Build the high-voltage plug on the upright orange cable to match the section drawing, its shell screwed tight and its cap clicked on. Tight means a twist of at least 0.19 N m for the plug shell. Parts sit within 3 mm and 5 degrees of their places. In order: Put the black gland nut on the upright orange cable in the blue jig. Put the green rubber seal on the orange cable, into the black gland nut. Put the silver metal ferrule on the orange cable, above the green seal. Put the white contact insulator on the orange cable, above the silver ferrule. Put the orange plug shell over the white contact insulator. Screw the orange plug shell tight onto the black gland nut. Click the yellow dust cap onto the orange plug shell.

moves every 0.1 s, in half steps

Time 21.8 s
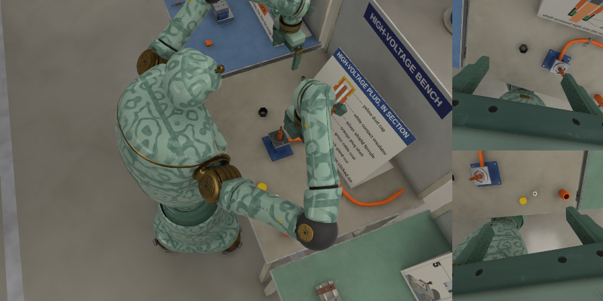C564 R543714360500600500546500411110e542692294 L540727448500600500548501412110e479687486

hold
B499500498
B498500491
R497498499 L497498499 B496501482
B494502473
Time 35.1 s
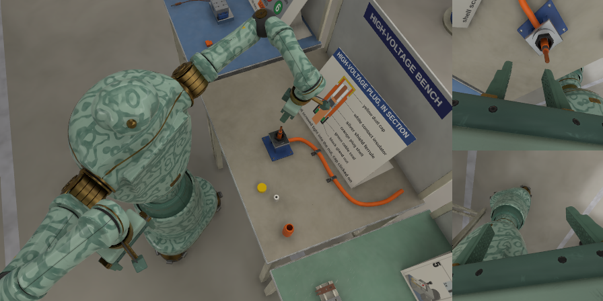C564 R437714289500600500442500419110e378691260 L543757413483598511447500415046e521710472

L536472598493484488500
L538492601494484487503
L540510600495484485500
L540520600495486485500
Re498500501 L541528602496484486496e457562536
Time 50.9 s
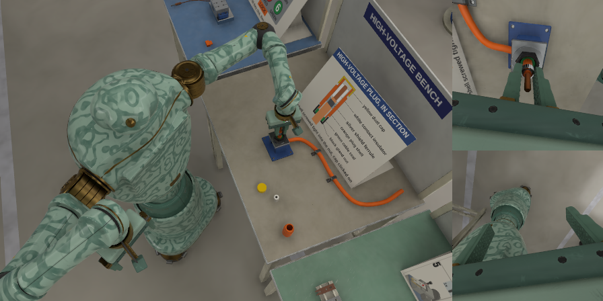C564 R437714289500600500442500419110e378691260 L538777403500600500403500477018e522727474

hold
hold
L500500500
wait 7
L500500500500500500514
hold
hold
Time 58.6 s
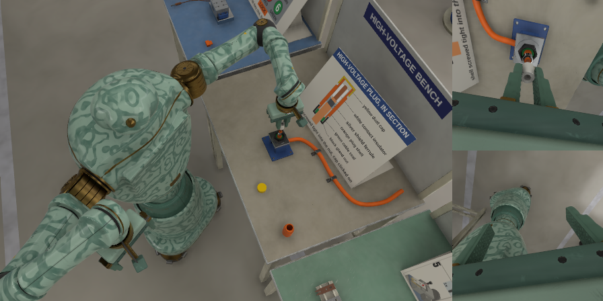C564 R437714289500600500442500419110e378691260 L538766403500600500405500469018e522723473

L500528500
L500524500
L498522501
hold
L498506501
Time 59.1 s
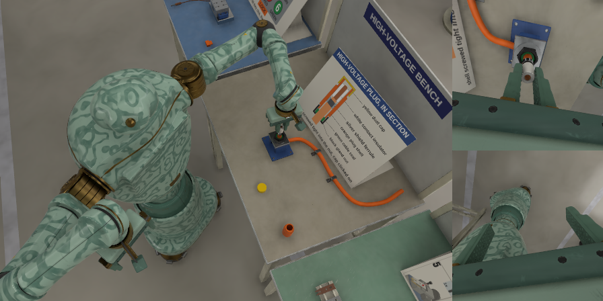C564 R437714289500600500442500419110e378691260 L538771403500600500405500469018e522725474

L498506501500500500500
hold
hold
L500504500
L500502500500500500514
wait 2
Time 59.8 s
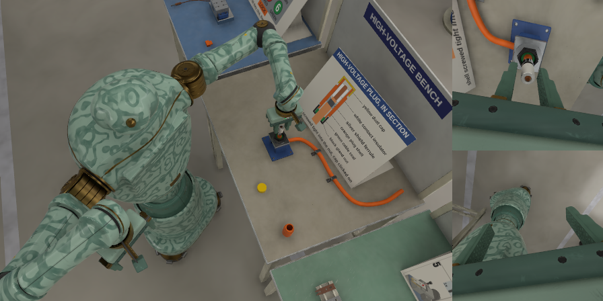C564 R437714289500600500442500419110e378691260 L538772403500600500405500469032e522725474

L498498501
L498494501
L499480498
L500468489500500500503
L500468465
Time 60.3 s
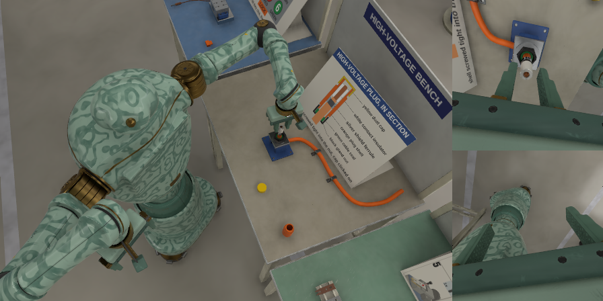C564 R437714289500600500442500419110e378691260 L538767401500600500405500469035e523724473

L500476436500500500507
L503488411
L503498398500500500505
L503504394
L503508392498500501504
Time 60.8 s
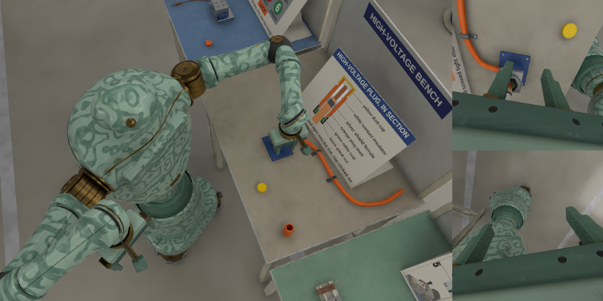C564 R437714289500600500442500419110e378691260 L539766376500600501405500469048e534720451

L503512394
L503514394497500499504
L503516394
L503518394
L503522394
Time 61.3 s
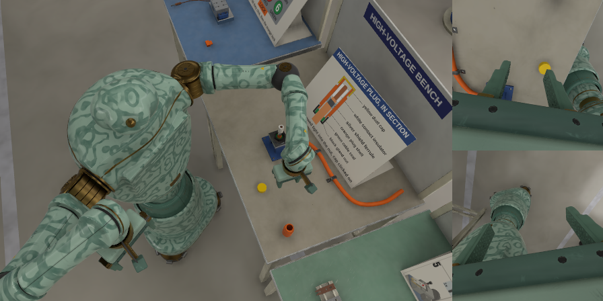C564 R437714289500600500442500419110e378691260 L540770348499600501405500469052e537721423

L504524395
L505526397
L505530402
L505532412499500498500
L505534428
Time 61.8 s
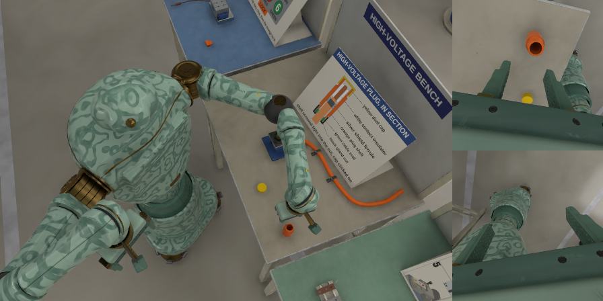C564 R437714289500600500442500419110e378691260 L541778322499600501405500469052e531726396

L504532450
L502526471
L501516488
hold
hold
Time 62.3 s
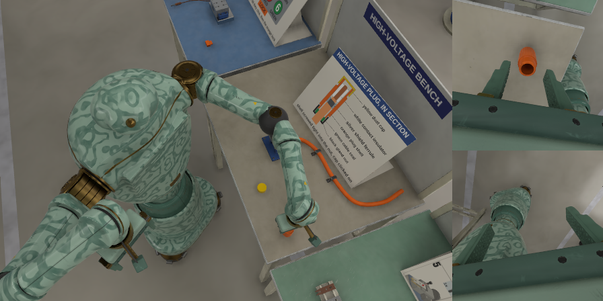C564 R437714289500600500442500419110e378691260 L541783316500600500405500469052e527729388

hold
L498516505
L495534509
L496550506
L499554503
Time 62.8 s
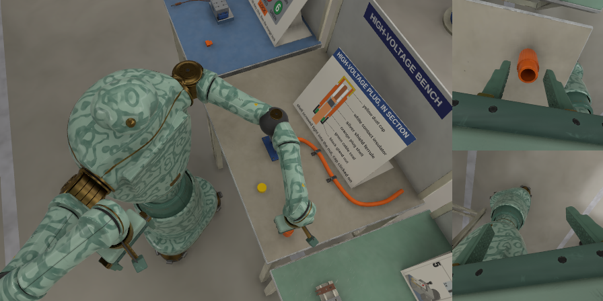C564 R437714289500600500442500419110e378691260 L541791317500600500405500469052e528733389

L498546501
L498530501
L500514500
hold
hold
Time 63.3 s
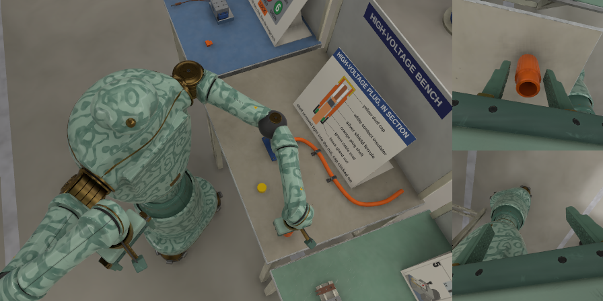C564 R437714289500600500442500419110e378691260 L541797317500600500405500469052e527737389

L498500501500500500460
L499500503500500500460
L501500502500500500460
L500500500500500500490
L500500500500500500490
L498500501500500500490
hold
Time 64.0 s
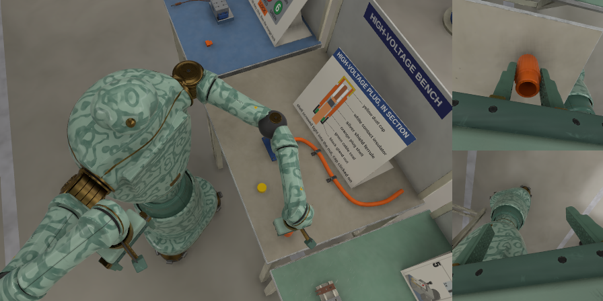C564 R437714289500600500442500419110e378691260 L541797317500600500405500469034e527737389

hold
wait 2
L500480504
L499460513
L498442540
L497434567
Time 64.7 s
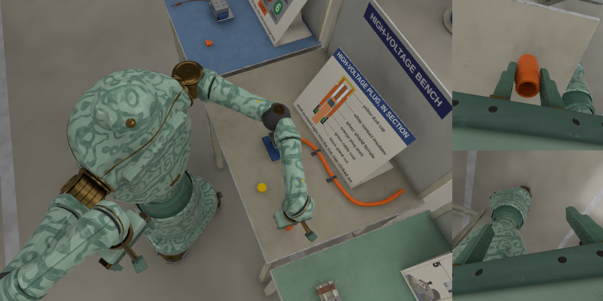C564 R437714289500600500442500419110e378691260 L540788323501600500405501469034e530733394

L497434587
L497438593501500502500
L496442596
L495446598
L496448600
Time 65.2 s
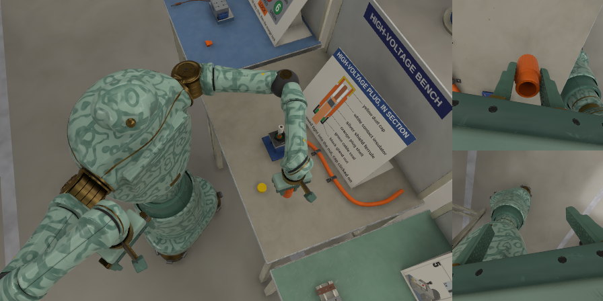C564 R437714289500600500442500419110e378691260 L540773348501600499405500469034e537724419

L496450600
L494452601
L496452605
L495456603
L496458605
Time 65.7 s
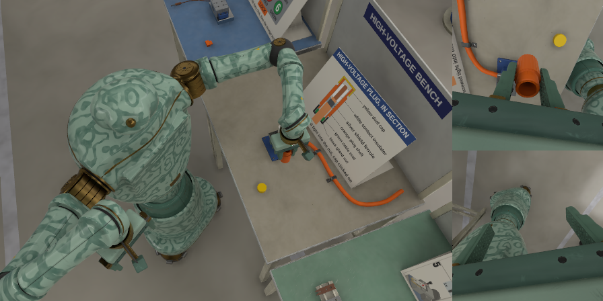C564 R437714289500600500442500419110e378691260 L539760375500600499405500469034e535717445

L496462605
L496466605
L496474596
L496484585
L497498563
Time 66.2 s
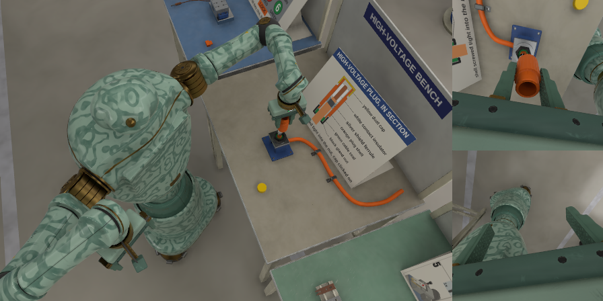C564 R437714289500600500442500419110e378691260 L538754400500600500405500469034e525717468

L499508538
L499508518
hold
hold
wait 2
L500514500499500498500
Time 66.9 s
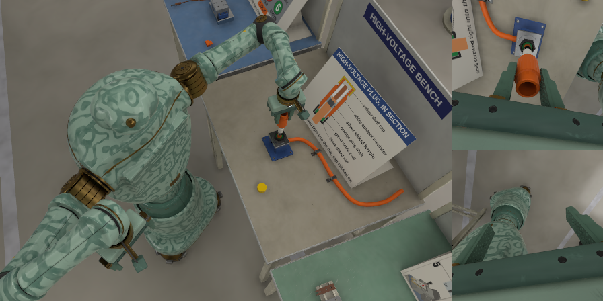C564 R437714289500600500442500419110e378691260 L538755403500600500405500469034e523718472

L502532499
L500548500
L500552500
L500546500
L501534502
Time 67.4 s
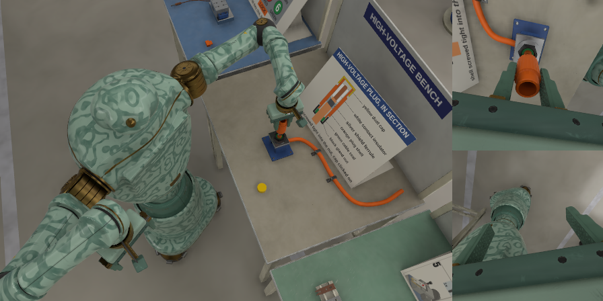C564 R437714289500600500442500419110e378691260 L538767403500600500405500469034e522722473

L498530501
L498528501
L498524501
L498520501
L498512501
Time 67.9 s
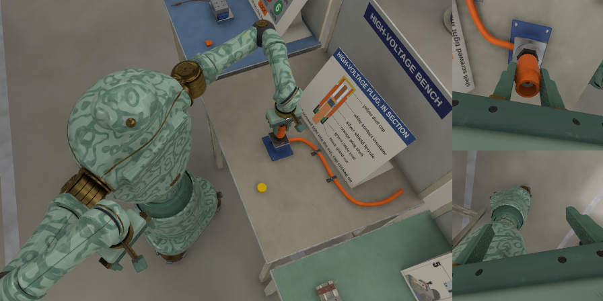C564 R437714289500600500442500419110e378691260 L538774403500600500405500469034e522725474

hold
hold
L500502500500544500500
L500502500502590499500
L500502500502608499500
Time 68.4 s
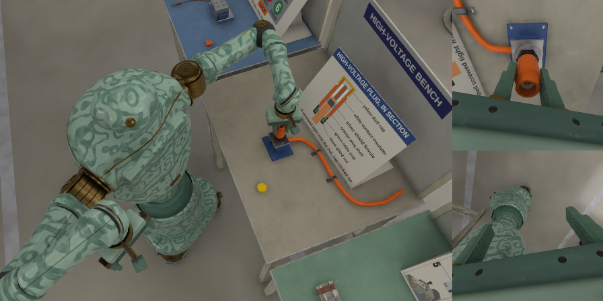C564 R437714289500600500442500419110e378691260 L538774403500600500400500500034e522725474

L500502500500610500500
L501502502500610500500
L499502503500608500500
L498502501502610499500
L498502501502610499500
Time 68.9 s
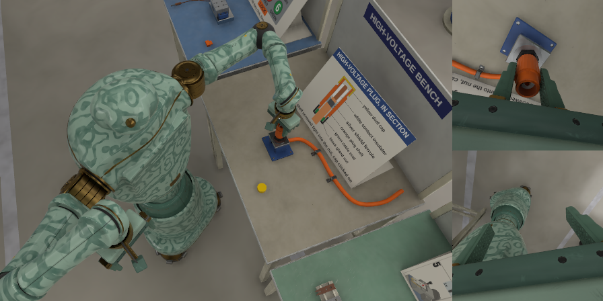C564 R437714289500600500442500419110e378691260 L538774403500600500446500584034e522727474

L499502503500610500500
L499502503500610500500
L499502503502608499500
L501502502502610499500
L501502502502610499500
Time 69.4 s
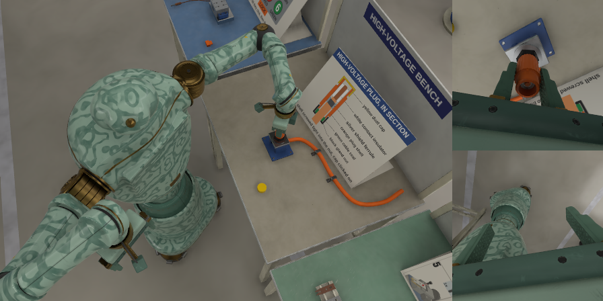C564 R437714289500600500442500419110e378691260 L538775403500600500543500590034e522729474

L501502502502610499500
L501502502502608499500
L502502504502610499500
L502502504502610499500
L502502504502604499500e500500500
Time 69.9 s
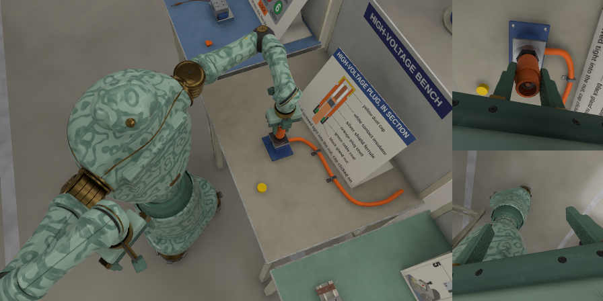C564 R437714289500600500442500419110e378691260 L537775403500600499599500512034e522731474

L502502504502580499500
L502502504502548499515
L502502504502522499511
hold
hold
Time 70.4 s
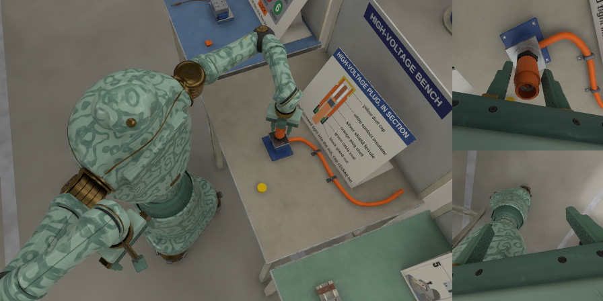C564 R437714289500600500442500419110e378691260 L538775403500600500596500471045e522731474

L499498498500494500500
L500498500500456500500
L498500501500416500500
L498500501500398500500
L500500500499394498500
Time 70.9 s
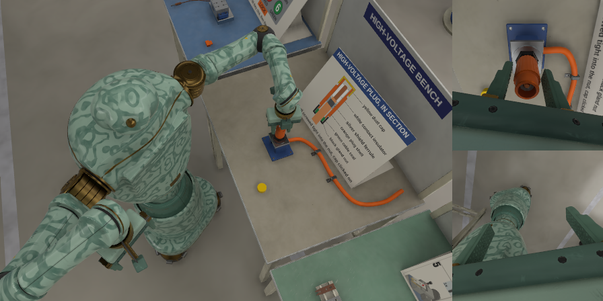C564 R437714289500600500442500419110e378691260 L538775403500600500598500522045e522731474

L500498500499396498500
L498498501498396501500
L498500501498394501500
L500500500500394500500
L500498500500394500500
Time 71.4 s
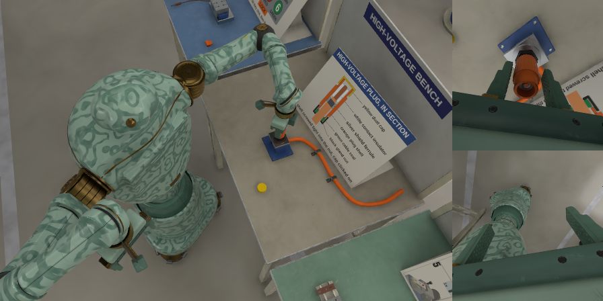C564 R437714289500600500442500419110e378691260 L538775403500600500536500593045e522729474

L498500501500394500500
L498500501500394500500
L500500500500394500500
L499498498500394500500
L499498498500394500500e500488500
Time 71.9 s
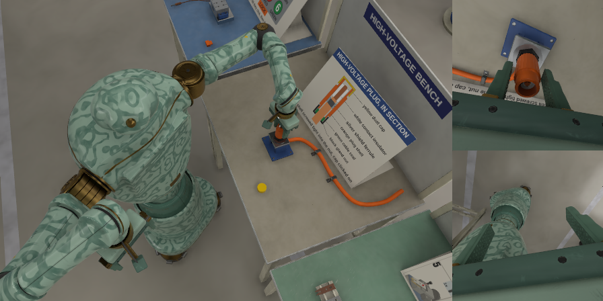C564 R437714289500600500442500419110e378691260 L538775403500600500442500582045e522728474

L498500501499394498500
L498500501499394498500
L498500501498396501500
L500498500498394501500
L500498500500394500500
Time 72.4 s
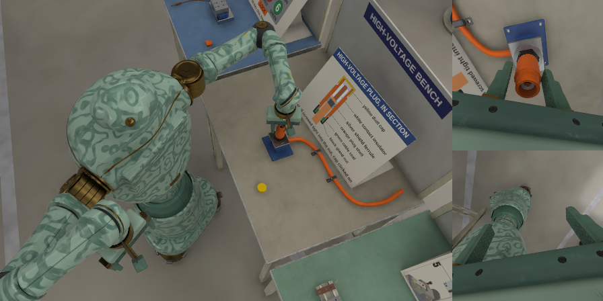C564 R437714289500600500442500419110e378691260 L538775403500600500400500497045e522726474

L500498500500396500500
L498500501498396501500
L500500500498394501500
L500500500500394500500
L497500499500394500500
